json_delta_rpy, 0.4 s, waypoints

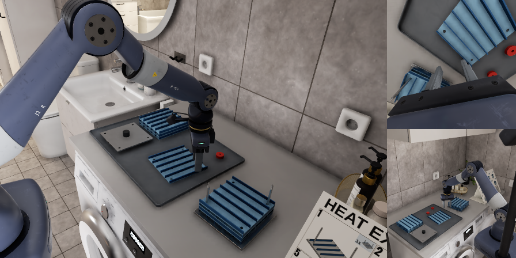R 604 60 78, 0 -1 -100, 38 92 -1, 48. Base. Camera 239 -547 618, 42 75 -51, 88 -47 5

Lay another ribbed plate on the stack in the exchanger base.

{"arm": {"position": {"x": -17.4, "y": 83.5, "z": -18.8}, "rotation": {"roll": 0.5, "pitch": 0.4, "yaw": 27.3}}}
